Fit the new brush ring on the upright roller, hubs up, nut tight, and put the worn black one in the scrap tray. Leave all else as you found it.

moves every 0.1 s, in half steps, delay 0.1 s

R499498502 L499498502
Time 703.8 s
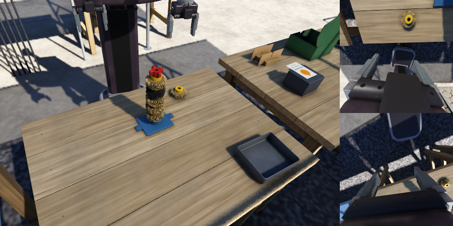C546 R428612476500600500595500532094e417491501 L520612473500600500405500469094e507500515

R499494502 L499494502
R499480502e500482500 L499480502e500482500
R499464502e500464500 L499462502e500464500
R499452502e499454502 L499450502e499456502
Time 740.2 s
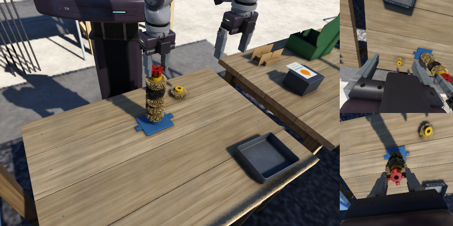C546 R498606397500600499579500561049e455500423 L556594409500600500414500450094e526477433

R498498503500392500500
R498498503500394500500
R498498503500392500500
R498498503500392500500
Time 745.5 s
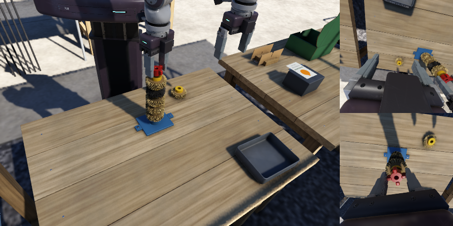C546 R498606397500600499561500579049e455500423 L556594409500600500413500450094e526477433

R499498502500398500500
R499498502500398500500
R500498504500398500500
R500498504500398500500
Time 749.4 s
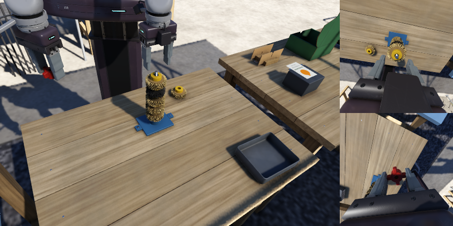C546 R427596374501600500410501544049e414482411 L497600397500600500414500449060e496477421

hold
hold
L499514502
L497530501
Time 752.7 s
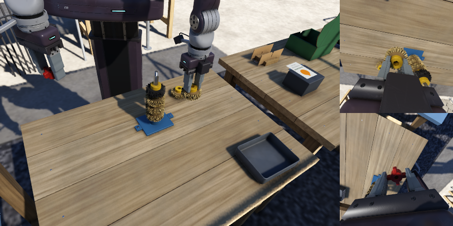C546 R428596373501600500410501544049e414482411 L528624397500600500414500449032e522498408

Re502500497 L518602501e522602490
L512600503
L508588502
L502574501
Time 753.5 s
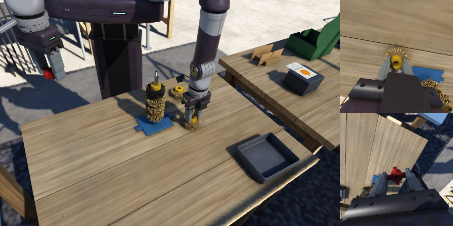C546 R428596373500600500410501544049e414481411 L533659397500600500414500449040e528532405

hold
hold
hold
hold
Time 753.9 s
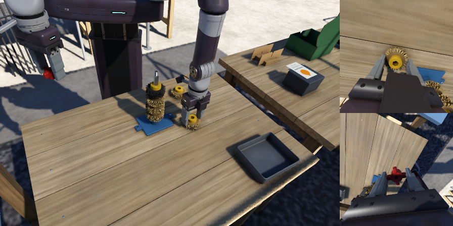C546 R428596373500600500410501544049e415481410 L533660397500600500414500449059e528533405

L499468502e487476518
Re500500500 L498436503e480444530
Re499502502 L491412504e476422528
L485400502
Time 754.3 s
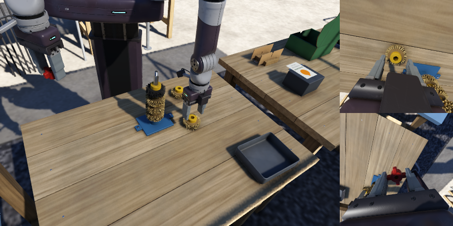C546 R428596373500600500410500544049e415481410 L533651397500600499414500449059e526527409

L480396502
L475396503
L473396502
L473396502
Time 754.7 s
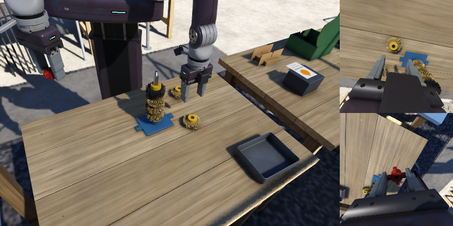C546 R428596373500600500410500544049e414481411 L528629397501600499414500449059e519507415

L467402504
L461408502
Re499500502 L452418502e458436535
L442432503
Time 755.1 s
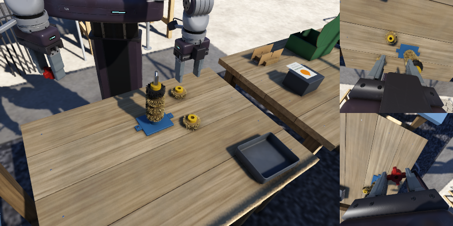C546 R428596373500600500410501544049e414481411 L521608397501600499414500449059e509489425

L426454502
L412474503
L413494501
L426514502
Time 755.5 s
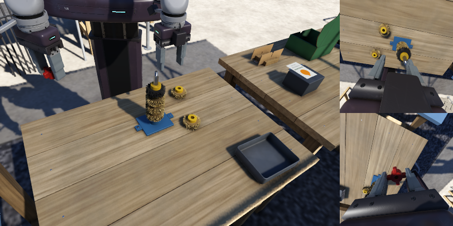C546 R428596373500600500410501544049e414481411 L505600397501600499414501449059e500481430

L452538502
L477558500
L491570499
Re499500502 L497570501e503546429
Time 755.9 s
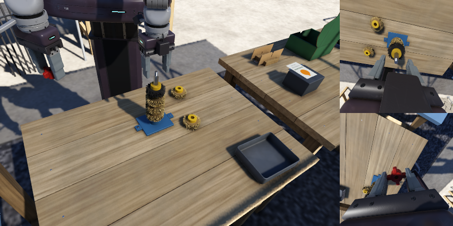C546 R427596373501600500410501544049e414481411 L497610397501600500414501449059e495486425

L499558502
L499542502
L500522504
hold
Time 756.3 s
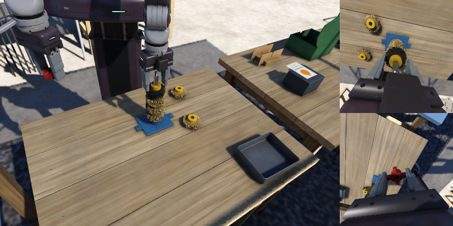C546 R428596373501600500410501544049e414481411 L497621397500600500414500449059e496495413

hold
L499498502498500499464
R499500502
L500498500500500500500
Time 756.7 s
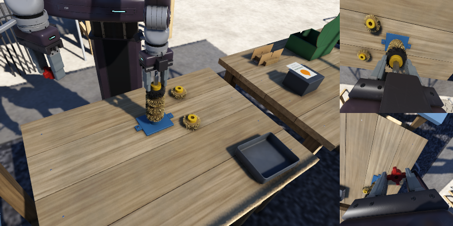C546 R428596373501600500410501544049e414481411 L497621397501600499414500449036e496495413

hold
hold
hold
L497466501
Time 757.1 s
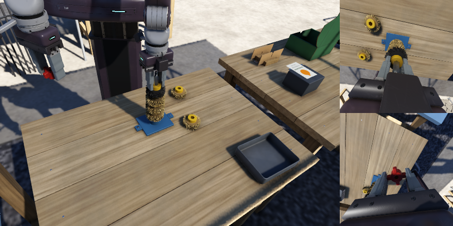C546 R427596374501600500410501544049e414481411 L497621397501600500414500449032e496495413

L497432501
L499410502
L499398502
L510404499
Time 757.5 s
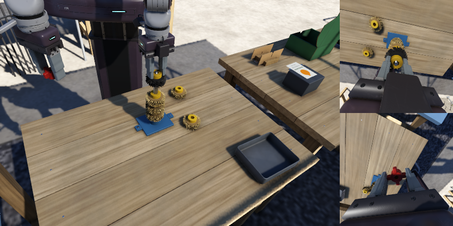C546 R428596373501600500410501544049e414481411 L497607397501600499414500449032e495486421

L526422492
L555456479
L580486468
L594508463
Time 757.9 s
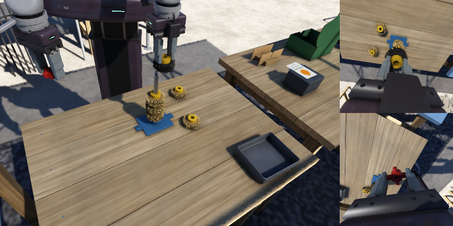C546 R427596374501600500410501544049e414481411 L505593394500600499414499449032e498476431

L597520463
L594530463499500495500
L593536465
L592542464498500496500
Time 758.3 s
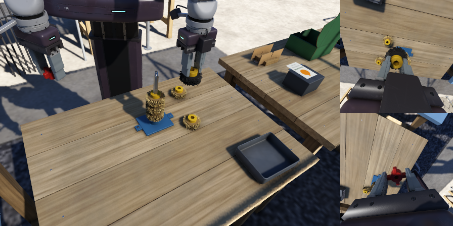C546 R428596373501600500410501544049e414481411 L525599385500600499414500449032e508482422

L592546464498500496500
L589548465496500495500
L589550465
L589550465496500495500
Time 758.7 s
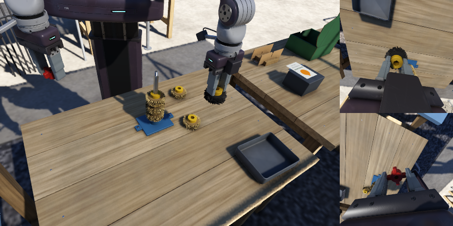C546 R428596373501600500410501544049e414481411 L545609377501600498414500449032e521493413

L589550465
L589550465
L589550465498500496500
L589548465496500495500
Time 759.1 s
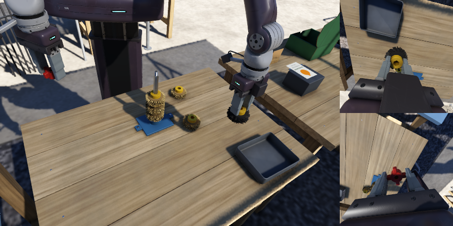C546 R428596373501600500410501544049e414481411 L564621369502600497414500449032e533508407

L588550466496500495500
Re500502500 L582554468e546588481
L573556471498500496500
L552560480
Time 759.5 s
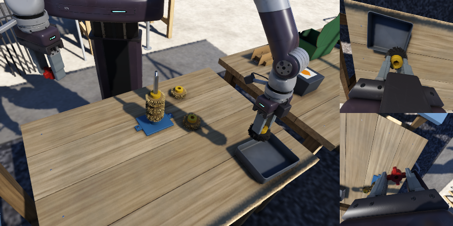C546 R428596373501600500410501544049e414481411 L582633361504600496414501449032e544526403

L531558488
L512536496498500496500
hold
hold
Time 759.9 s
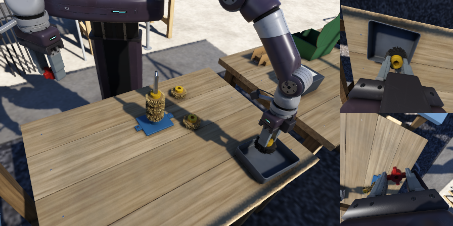C546 R428596373500600500410501544049e414481411 L589643358505600495414502449032e547543402

hold
L499522502
L499546502
L499556502
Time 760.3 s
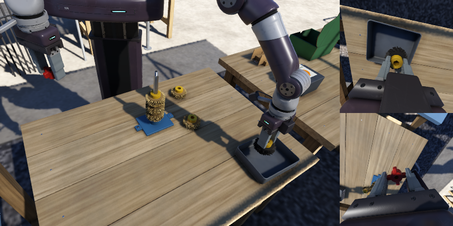C546 R428596374501600500410501544049e414481411 L588646358505600495414502449032e547545402

L500552500
L497540501
L496526502498500499521
L496512502
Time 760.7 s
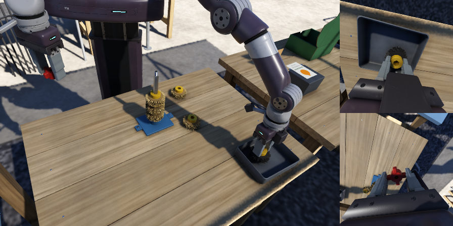C546 R428596373501600500410501544049e414481411 L588657358505600495414502449034e546559403

hold
hold
L499496502
hold
hold
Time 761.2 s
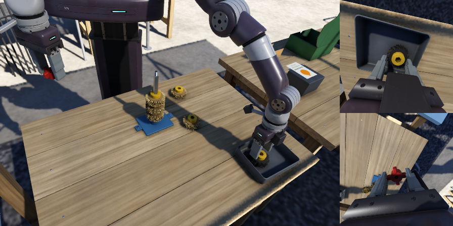C546 R428596373501600500410501544049e414481411 L588658358505600494414502449053e546561404

L498466503
L494436506
L483432520500498500500
L466446540
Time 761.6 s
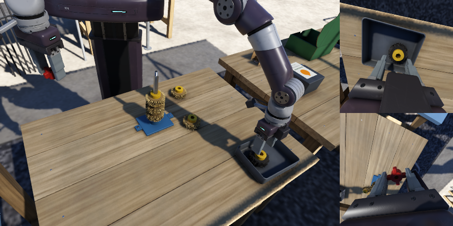C546 R428596373500600500410500544049e414481411 L588650359506600494414502449053e547552403

L449466562501498503500
L435484578502496504503
L428494585
L427498587502496504500
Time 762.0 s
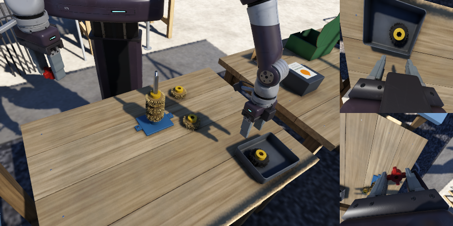C546 R428596374500600500410501544049e414481411 L577644372505600494415501447056e546532405

L429500588502496504500
L429500588503496502500
L426500589503496502500
L427500587502496504500
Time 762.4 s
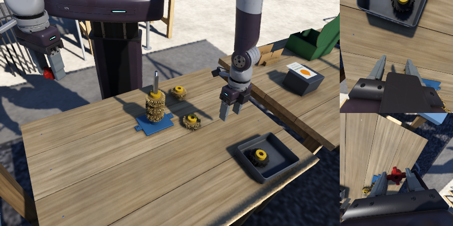C546 R428596374500600500410501544049e414481411 L562644391504600496417501445056e543522410

L429500588
L430500586503498502500
L428500585502496504500
L428498585502496504503
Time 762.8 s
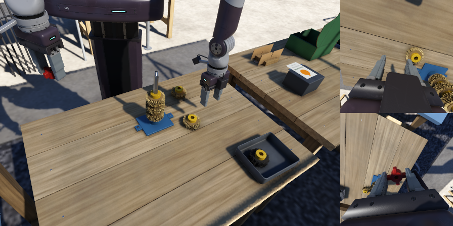C546 R428596374500600500410501544049e414481411 L547644409503600497418501443056e540517416

L428498585501496503500
L428500585502496501500
L431502584502496501500
L436504580503496502500
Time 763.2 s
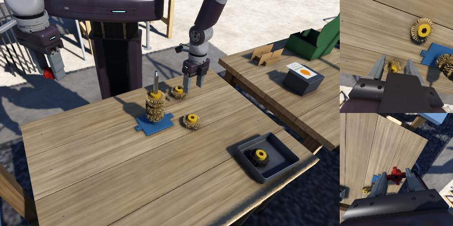C546 R428596374501600500410501544049e414481411 L532644427502600498420500440059e539517422

Re499500502 L443516568e535546512
L456530553502498501500
L476534528
L492528509
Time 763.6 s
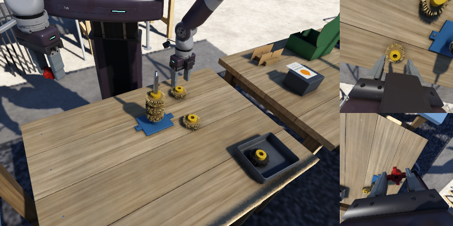C546 R428596374501600500410501544049e414482411 L521649441500600499421500439059e544526426

L496516502
hold
L499498502
Re502496492 Le498498499
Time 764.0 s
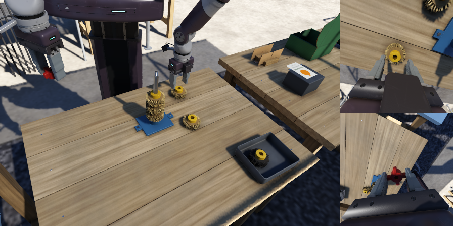C546 R428596373501600500410501544049e414482411 L521652441501600500421500439059e545531426

hold
hold
hold
hold
L502514501
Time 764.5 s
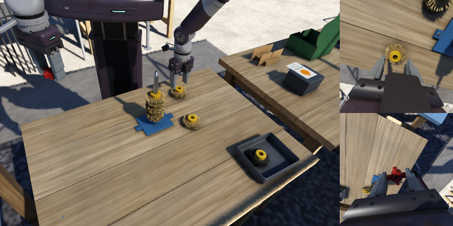C546 R428596373501600500410501544049e415481410 L521652441501600500421500439059e545531426

L506530501
L503534502
L501528503
L499516502
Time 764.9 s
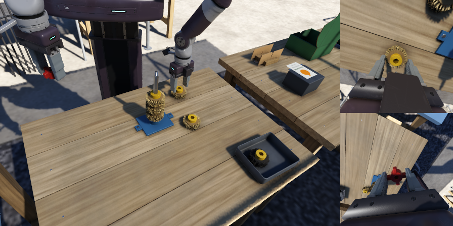C546 R428596374501600500410501544049e415481410 L522657441500600500421500439059e546536427

hold
hold
L499498502500500500464
L499498502
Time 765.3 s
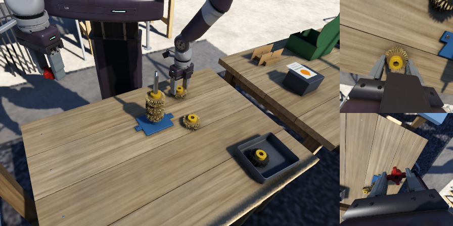C546 R428596373501600500410501544049e415481410 L522660441501600500421500439059e546538427

hold
hold
hold
hold
L499468502
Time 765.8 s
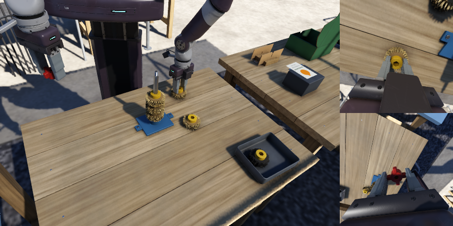C546 R428596373501600500410501544049e415481410 L522660441500600500421500439032e546538427

L497436501
L498416492500502500500
L500404481
L500400469500504500500
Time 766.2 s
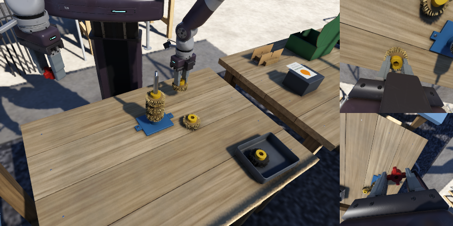C546 R428596374500600500410501544049e415481410 L522646439501600500420500439032e544526426

L501402459
L502404454499504502500
L502404454501504503500
L502404454502504501500
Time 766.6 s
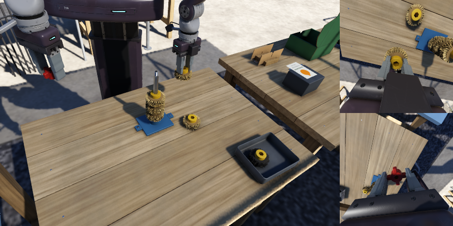C546 R428596373500600500410500544049e415481410 L523625430501600499419500442032e533501423

L502404454500504500500
L496410453499504502500
L487418452499506502500e427438545
L473430451
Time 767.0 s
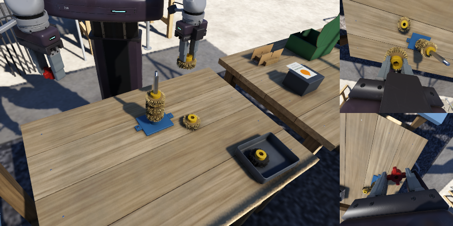C546 R428596373500600500410501544049e415481410 L523605420500600500417500444032e518480428

L460440450500504500500
L443456447500504500500
L429470443499504502500
L420482443499504502500
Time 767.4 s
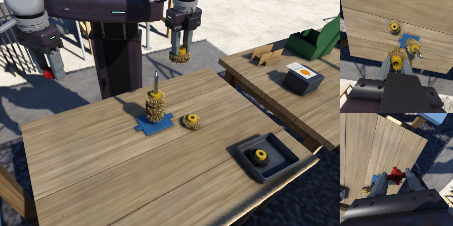C546 R428596374500600500410501544049e414481411 L514594408502600500415501447032e505472433

L417494448500504504500
L430510461500504504500
L453524474
L475518487
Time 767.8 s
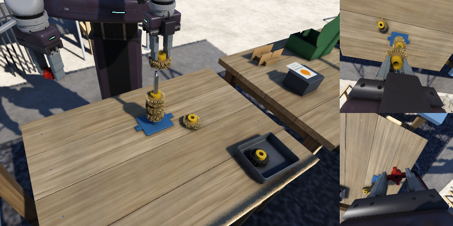C546 R427596373501600500410501544049e414481411 L498594398501600500414501449032e496472428

hold
hold
hold
hold
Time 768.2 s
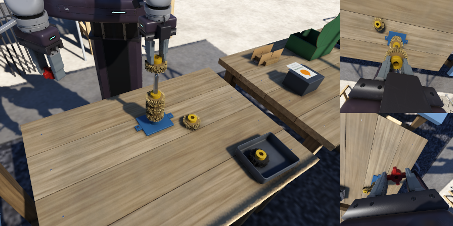C546 R428596374501600500410501544049e414481411 L497596397500600500414500449032e495474425

L499500502
L499506502
L500514500
L500522500498502499500
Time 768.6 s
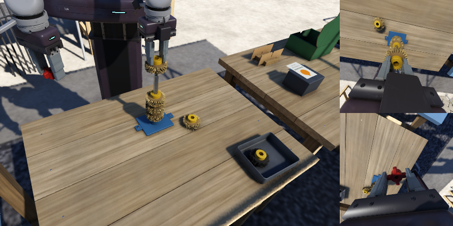C546 R427596373501600500410501544049e414481411 L497597397500600500414500449032e495475424

L499528502
L499530502
L499530502
L499520502
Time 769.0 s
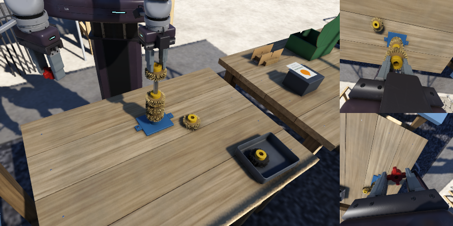C546 R427596373501600500410501544049e414481411 L497604397500600500413500450032e495479419

L498510503
hold
hold
hold
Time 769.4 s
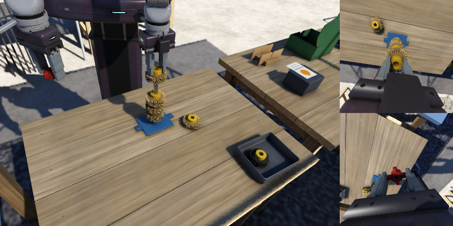C546 R428596373501600500410501544049e414481411 L497606397501600499414500450032e496481417

L499520502
L499544502
L499556502
L499558502
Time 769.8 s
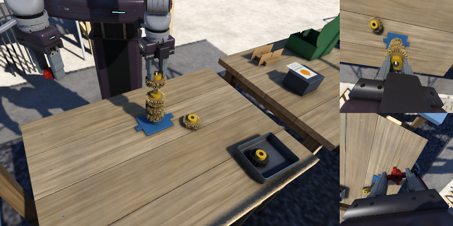C546 R428596374501600500410501544049e414481411 L497612397500600500413500450032e496485413

L499544502
L499528502500500500527
L499512502
hold
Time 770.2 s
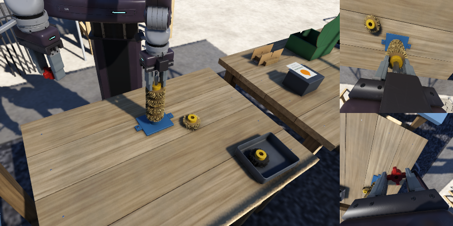C546 R427596374501600500410501544049e414481411 L497621397500600500413500450055e496494408

hold
hold
hold
L499470502
Re499500502 L498438503e498444520
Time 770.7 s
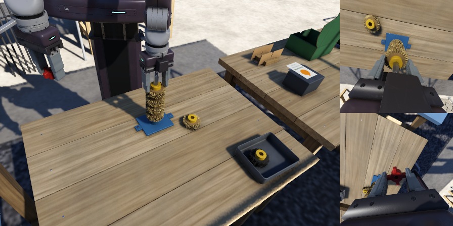C546 R427596373501600500410501544049e414481411 L497621397500600500413500450059e496495407

L498414503
L504408505
L530430504
L559458503
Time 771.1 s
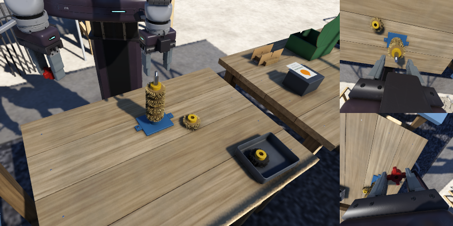C546 R427596374501600500410501544049e414481411 L498603397500600499413500450059e496480417

L581488502
L591510501501500498500
L582532503
L568550503
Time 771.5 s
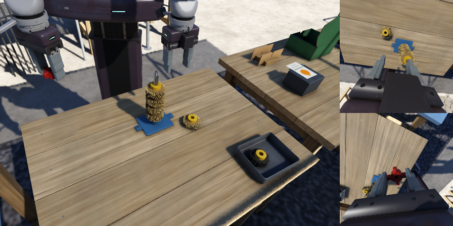C546 R428596373501600500410501544049e414481411 L515602396500600500413499450059e506478420

L555566502
L543578502
L536590503
L529596501
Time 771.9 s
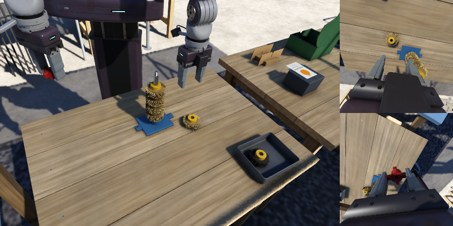C546 R428596373501600500410501544049e414481411 L526618397500600500413500450059e517490412

L527600502
Re498500499 L525598501e528598489
Re501500498 L520590502e515594502
Re502500497 L513578501e509582505
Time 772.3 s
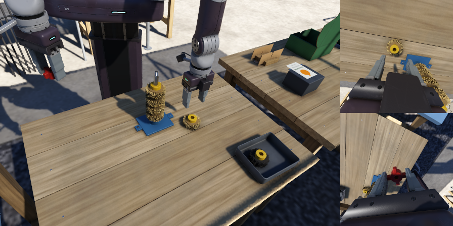C546 R428596373501600500410501544049e414481411 L532640397500600500413500450059e526510405

L506556501
L502536501
L500516500
hold
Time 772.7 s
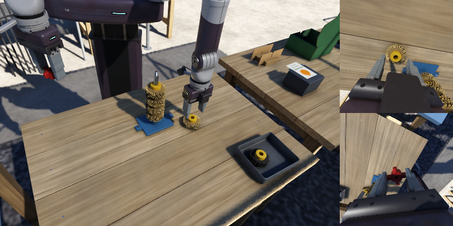C546 R428596373501600500410501544049e414481411 L533651397500600500413500450059e528524405

L499498502
hold
hold
hold
L498516503
